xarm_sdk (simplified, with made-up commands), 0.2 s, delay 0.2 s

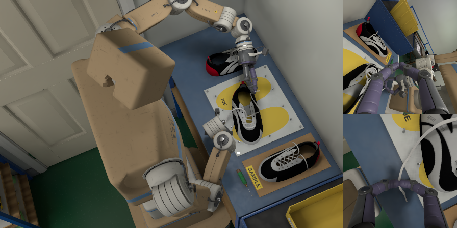R 290 19 25, 17 23 -96, 88 -46 5, 0, tips 0 -8 130, 0 5 132. L 441 46 256, -22 -90 -37, -56 -19 81, 0, tips 0 4 146, 0 -6 148. Base. Camera 51 -580 1660, 5 43 -90, 92 -37 -12
right.set_servo_cartesian([289.6, 19.2, 25.4, 177.0, -16.3, 63.2])
right.set_gripper_position(0)
right.move_thumb(0.0, -8.4, 130.3)
right.move_index(0.0, 5.0, 131.5)
left.set_servo_cartesian([440.8, 46.5, 256.4, 114.4, -27.5, -25.3])
left.set_gripper_position(0)
left.move_thumb(0.0, 4.4, 145.7)
left.move_index(0.0, -6.0, 148.0)
base.move(0.0, 0.0, 0.0)

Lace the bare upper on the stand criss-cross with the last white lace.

right.set_servo_cartesian([295.9, 15.4, 32.9, 177.2, -18.8, 59.9])
right.move_thumb(0.0, -5.3, 129.0)
right.move_index(0.0, -0.1, 128.2)
left.set_servo_cartesian([440.9, 46.5, 256.3, 114.3, -27.5, -25.3])
left.move_thumb(0.0, -14.4, 135.2)
left.move_index(0.0, 26.1, 128.4)
base.move(0.0, -0.1, 0.0)
